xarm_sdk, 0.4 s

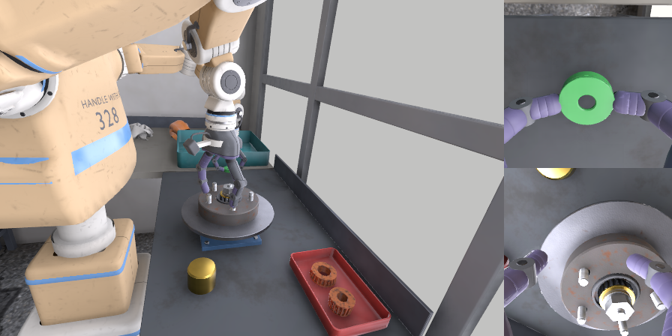R 306 -82 157, 0 0 -100, -60 80 0, 68, tips 0 -43 146, 0 42 147. L 404 345 22, 0 0 -100, 100 6 0, 37, tips 0 26 130, 0 -27 130. Base. Camera 238 -574 427, 25 89 -38, 97 -24 8
right.set_servo_cartesian([306.5, -82.2, 156.9, -179.9, 0.1, -143.0])
right.set_gripper_position(459)
right.move_thumb(0.0, -42.9, 145.8)
right.move_index(0.0, 41.9, 146.5)
left.set_servo_cartesian([404.0, 344.8, 22.0, 179.8, 0.1, 93.7])
left.set_gripper_position(247)
left.move_thumb(0.0, 26.2, 130.0)
left.move_index(0.0, -27.0, 130.5)
base.move(0.0, 0.0, 0.0)

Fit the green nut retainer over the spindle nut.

right.set_servo_cartesian([290.0, -117.7, 137.3, -179.9, 0.0, -123.6])
right.move_thumb(0.0, -43.1, 146.0)
right.move_index(0.0, 42.8, 146.6)
left.set_servo_cartesian([391.6, 270.6, 62.1, 179.8, 0.0, 93.3])
left.set_gripper_position(144)
left.move_thumb(0.0, 19.7, 126.9)
left.move_index(0.0, -16.0, 126.0)
base.move(0.0, -0.1, 0.0)
